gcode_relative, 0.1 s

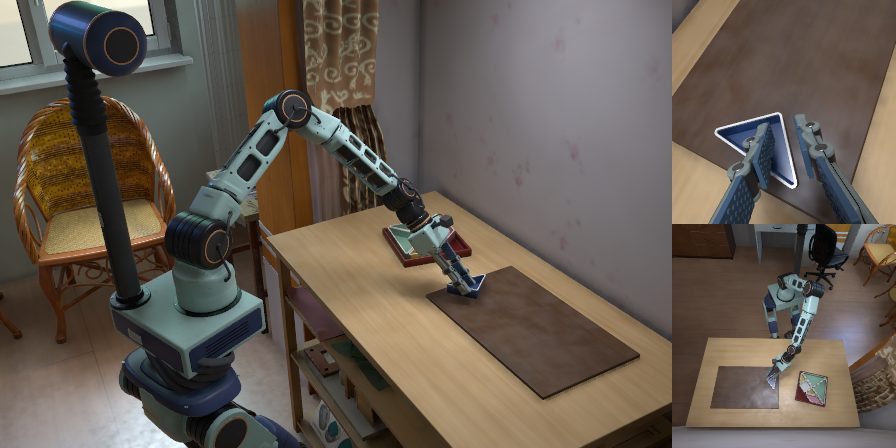R 574 -327 52, 16 -62 -77, -97 -25 1, 26. Base. Camera -702 -1068 1009, 65 60 -47, 66 -75 -5

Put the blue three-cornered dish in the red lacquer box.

G91 G1 X0.0 Y0.0 Z0.0 A0.0 B0.0 C0.2 S26.0
